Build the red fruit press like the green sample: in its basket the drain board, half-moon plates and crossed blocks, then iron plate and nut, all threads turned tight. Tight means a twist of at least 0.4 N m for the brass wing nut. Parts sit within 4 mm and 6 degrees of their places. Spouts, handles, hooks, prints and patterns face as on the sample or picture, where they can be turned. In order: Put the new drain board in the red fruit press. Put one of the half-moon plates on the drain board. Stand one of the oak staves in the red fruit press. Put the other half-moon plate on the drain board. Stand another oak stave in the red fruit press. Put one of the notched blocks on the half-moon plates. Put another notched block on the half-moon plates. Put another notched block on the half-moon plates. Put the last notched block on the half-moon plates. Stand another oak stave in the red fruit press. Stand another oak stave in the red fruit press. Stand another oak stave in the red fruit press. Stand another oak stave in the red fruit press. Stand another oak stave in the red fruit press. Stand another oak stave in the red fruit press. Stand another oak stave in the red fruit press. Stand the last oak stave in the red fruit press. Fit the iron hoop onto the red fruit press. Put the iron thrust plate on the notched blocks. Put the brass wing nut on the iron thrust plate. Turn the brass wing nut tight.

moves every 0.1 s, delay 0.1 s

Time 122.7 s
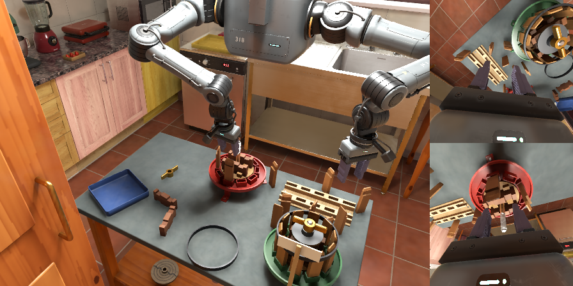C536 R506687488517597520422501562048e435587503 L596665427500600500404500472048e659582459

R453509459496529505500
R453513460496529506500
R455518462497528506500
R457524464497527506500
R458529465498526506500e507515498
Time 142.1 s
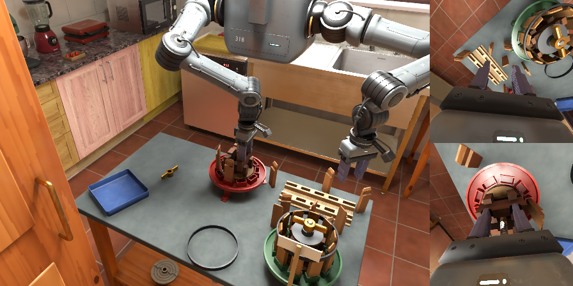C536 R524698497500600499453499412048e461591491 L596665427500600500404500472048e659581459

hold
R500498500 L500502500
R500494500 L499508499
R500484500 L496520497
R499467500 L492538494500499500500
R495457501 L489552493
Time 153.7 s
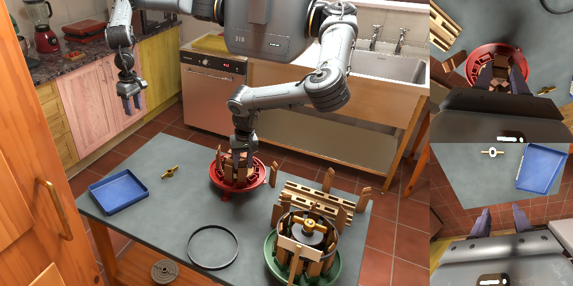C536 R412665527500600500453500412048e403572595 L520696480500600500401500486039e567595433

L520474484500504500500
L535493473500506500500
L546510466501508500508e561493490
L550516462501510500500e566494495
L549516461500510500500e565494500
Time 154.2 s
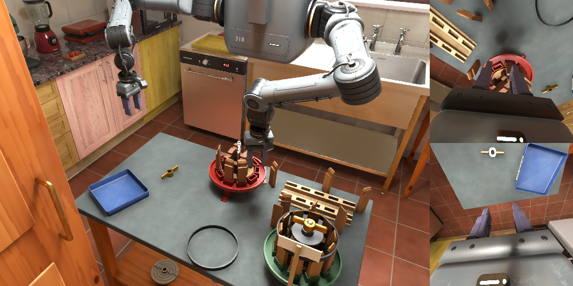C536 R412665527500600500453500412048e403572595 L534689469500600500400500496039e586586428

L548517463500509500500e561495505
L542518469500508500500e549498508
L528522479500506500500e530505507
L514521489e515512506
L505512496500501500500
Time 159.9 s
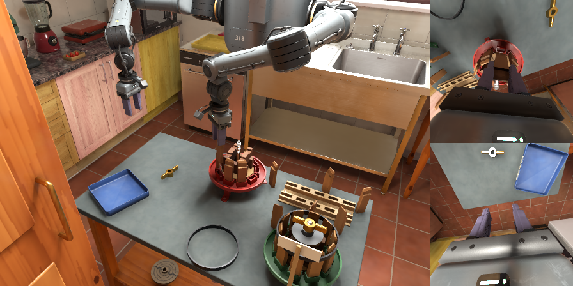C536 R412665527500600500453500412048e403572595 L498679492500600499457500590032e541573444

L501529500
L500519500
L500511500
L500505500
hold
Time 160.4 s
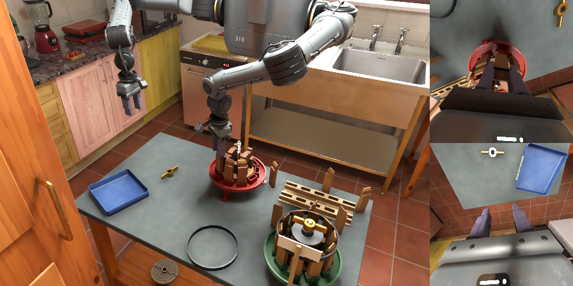C536 R412665527500600500453500412048e403572595 L498691492500600499457500590032e540583445

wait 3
L500501499
L500503499
L501504500
L501505501
L500505500
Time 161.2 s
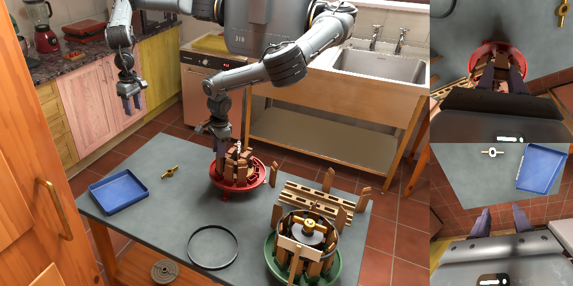C536 R412665527500600500453500412048e403572595 L498692491500600499457501590032e540584445

L499505500
L500505500
L500505500500500501500
L500505500
L499505499
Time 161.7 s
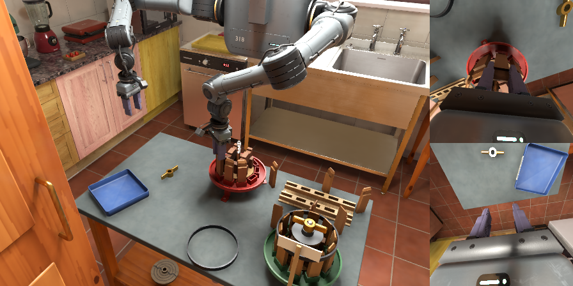C536 R412665527500600500453500412048e403572595 L498695492500600500457500590032e540586446

L499505500
L499505500
L500505500
L500504500
L499504500
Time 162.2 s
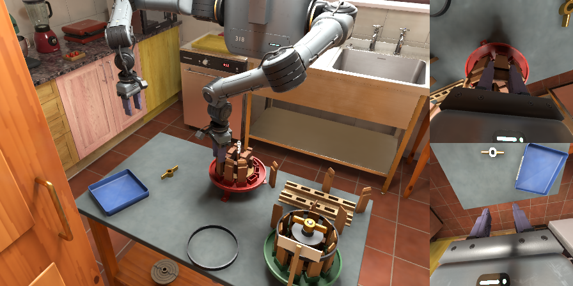C536 R412665527500600500453500412048e403572595 L498698492500600500457500590032e540588446

L499505499
L499504499
hold
hold
L500500500500500500500
hold
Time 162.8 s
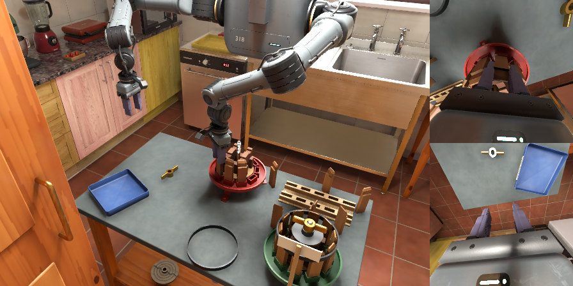C536 R412665527500600500453500412048e403572595 L498699492500600500457500590032e540589446

hold
hold
L500500500500500500510
L500500500500500500507
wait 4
L500499500
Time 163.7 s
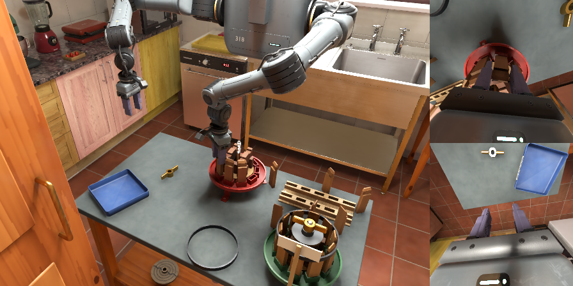C536 R412665527500600500453500412048e403572595 L498699492500600500457500590039e540589446

L500495500
L500486500499500501500
L500471499
L500459500500500500500
L500455499
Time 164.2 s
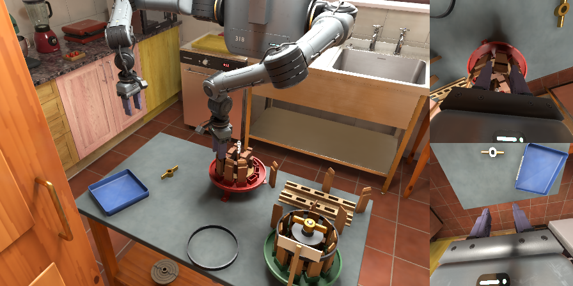C536 R412665527500600500453500412048e403572595 L498690492499600500457500590039e541585445

L500460500
L500474500
L500487500
hold
hold
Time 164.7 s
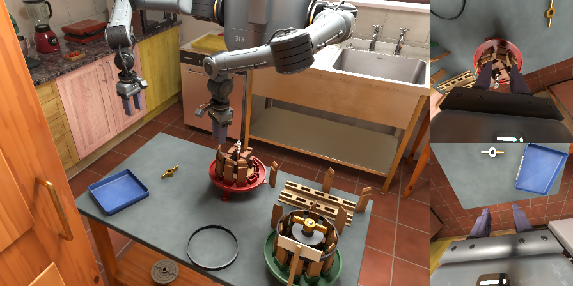C536 R412665527500600500453500412048e403572595 L498675492499600500457500590039e543574442

hold
L500500500
B498501500
B489503500
B476506500
B463509500
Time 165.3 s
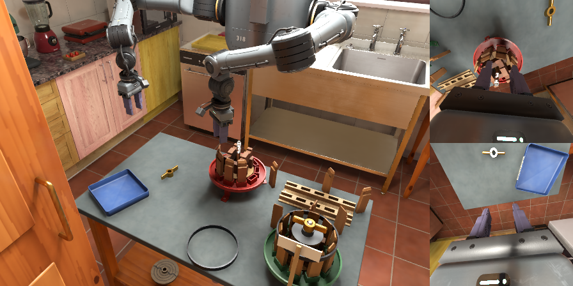C536 R414665529500600500453500412048e404572596 L500674493499600500457500590039e544574444

B452512500
B445514501
B442515501
B444514500
B448513500
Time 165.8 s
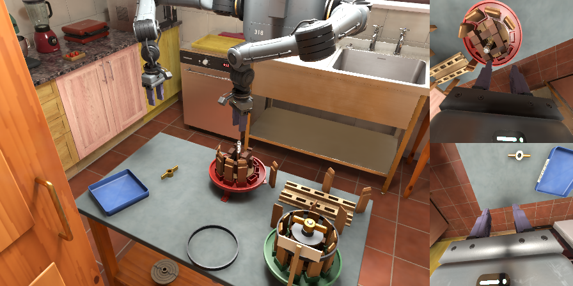C536 R434665550500600500453500412048e422572615 L520675515499600500457500590039e562574463

B456511500
B467508500
B480505500
hold
hold
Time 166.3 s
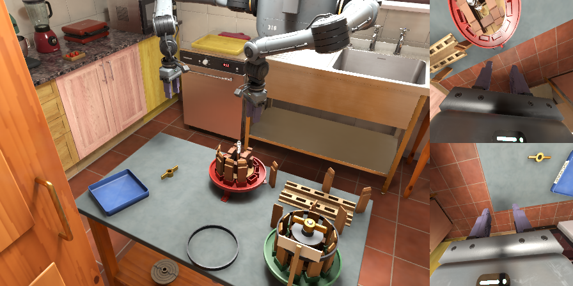C536 R447665565500600500453500412048e438572632 L533675529499600500457500590039e578574480

hold
hold
hold
R505501497500503500500 L505499497
R513504492500508500500 L513499491
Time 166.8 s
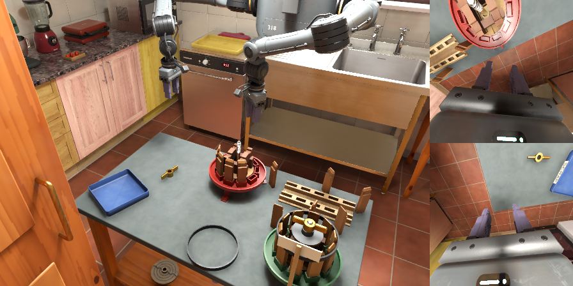C536 R447665564500600500453500412048e437572632 L533675529499600500457500590039e577574480

R528509482500518500500 L529498481
R541512474500526500500 L543496473
R550514469500531500500 L552495467
R552515468500534500500e498498433 L554495465
R553516467500534500500 L554495465
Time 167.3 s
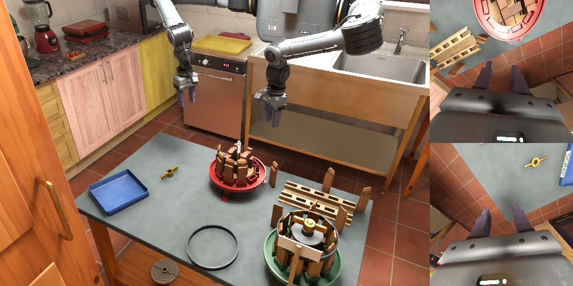C536 R466671551500600500420500440048e434571613 L553673515499600500457500590039e596571470

R552515467500534500500 L555495465e569489489
R552515468500535500500 L555495466e573487495
R552515467499535500500 L554495466
R553516467499535500500 L554495465
R553516468500534500500 L554495466
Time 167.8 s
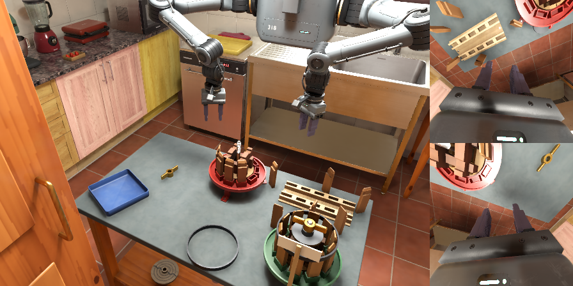C536 R495680533500600500400500500048e441576575 L583670496499600500457500590039e636565465

R553515467500534500500 L555495465e578506527
R552515467500534500500 L555495465500500499500e574512534
R552515467500535500500 L555496465e564510538
R552515468499534500500 L554495466e555507540
R552515467499534500500e549515466 L552494466
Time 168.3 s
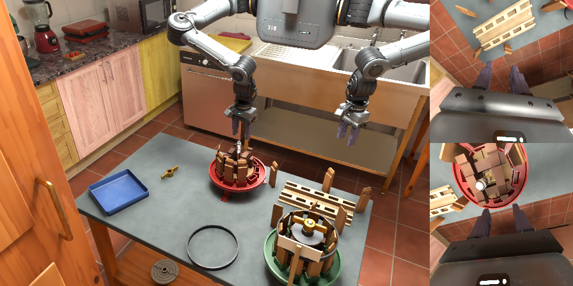C536 R524688515500600501420500561048e462589547 L613667477500600500457500590039e677568480

R552516468500534500500e553509468 L548496470
R549514469500532500500e552512475 L533497479
R545514471499530500500e550516482 L518498488
R532519480500521500500 L508500495
R517522489500512500500 L502500498
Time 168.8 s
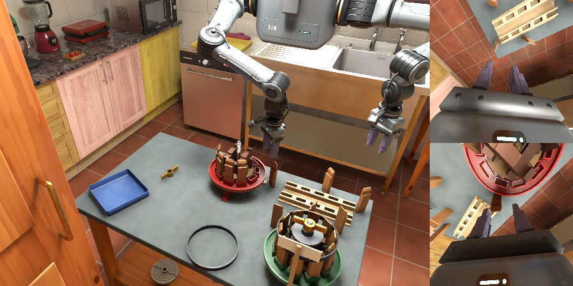C536 R551697498500600500468500595048e490597532 L632665465500600500457500590039e693572495

R505515496
R501505499499501500500
hold
hold
hold
hold
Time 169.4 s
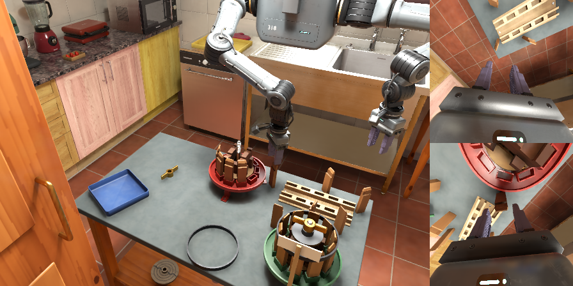C536 R553702496500600500474500597048e497602531 L632665465500600500457500590039e693572495

hold
R499500499
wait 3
R500502500
R500505500
R500512500
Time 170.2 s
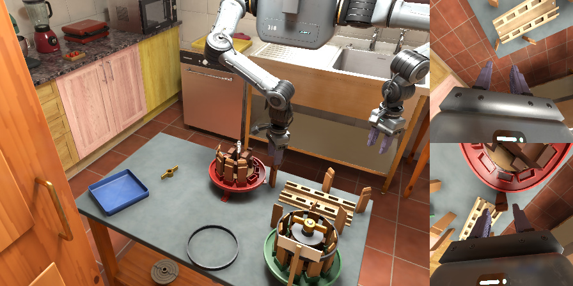C536 R553702496500600500474500597048e497602531 L632665465500600500457500590039e693572495

R500518499500499500500
R500521499
R500521499
R500515499
R500508500
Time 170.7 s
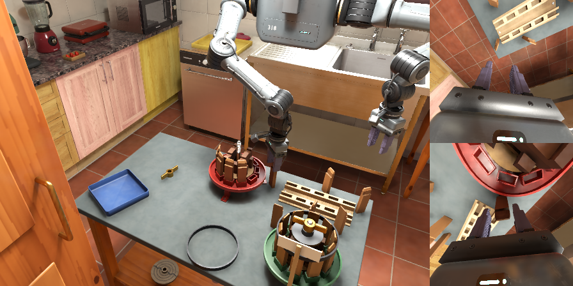C536 R553712496500600500474500596048e500607532 L632665465500600500457500590039e693572495

hold
hold
R500500500500499500460
R500500500500500500460
R500500500500500500460
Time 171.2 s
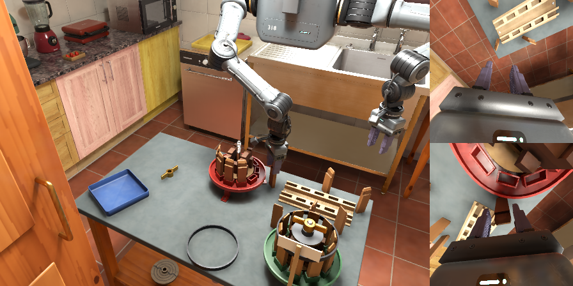C536 R553714496500600500473500596048e501608532 L632665465500600500457500590039e693572495

hold
hold
R500500500500500500460
hold
hold
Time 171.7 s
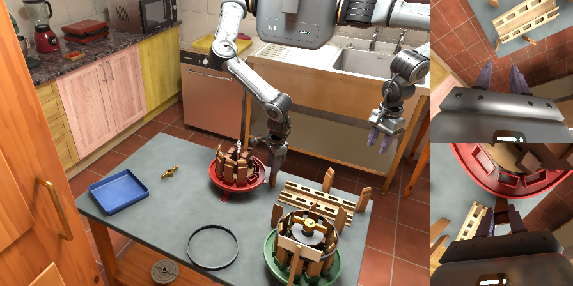C536 R553714496500600500473500596032e501608532 L632665465500600500457500590039e693572495

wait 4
R500493500
R500484500
R500468500
R498455502500501500500
R492454508500506500500e478470496
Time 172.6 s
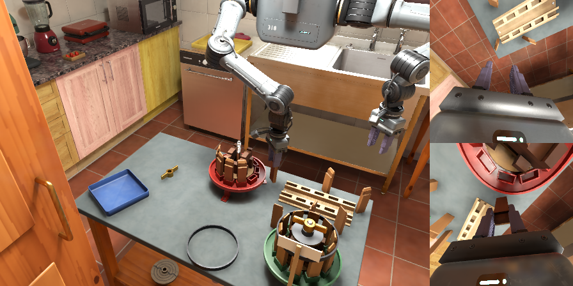C536 R553703496500600500473500596032e498604532 L632665465500600500457500590039e693572495

R485460517501512500500e473466499
R476465530501519500500e464465505
R469468539501524500500e458464511
R464469541501527500500e457463516
R461469537501528500500e458465521
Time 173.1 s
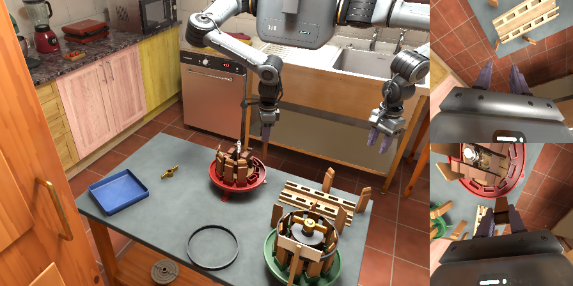C536 R541683510500600499505501600032e481586533 L632665465500600500457500590039e693573495

R456469524501529500500e458470527 Le500500500
R451469510501529500500e460468531
R447468499501528500500e463465534
R447470495501527500500e467471536
R454478495500523500500e474483532
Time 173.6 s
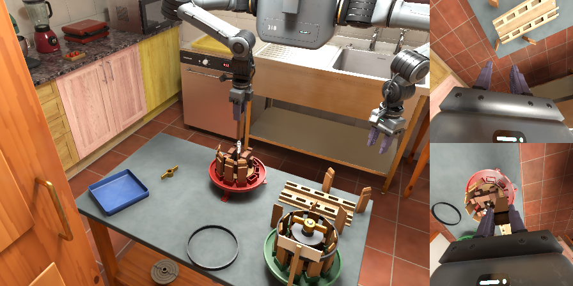C536 R515665518500600500555500583032e459568548 L632665465500600500457500590039e693573495

R465489496500518500500
R481507497500510500500
R493523499
R499532500
R501534500
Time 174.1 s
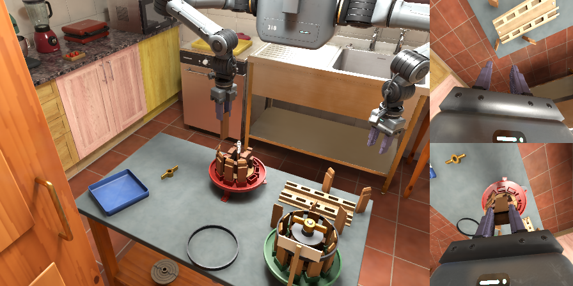C536 R502667517501600500572499569032e450566558 L632665465500600500457500590039e693572495

R500535500
R500534500
R500532500
R500529500
R500521500500501500500
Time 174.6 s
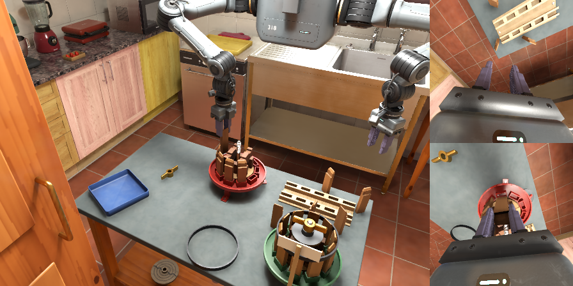C536 R503686517500600500572500569032e452579556 L632665465500600500457500590039e693572495

R500512500
hold
hold
hold
R500500500
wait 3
R499501500500499500500
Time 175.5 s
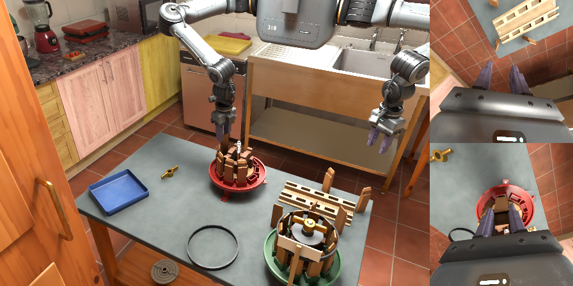C536 R503691517500600500573500569032e453583555 L632665465500600500457500590039e693572495

R499503500
R499505501
R499505501
R500505500
R500505500
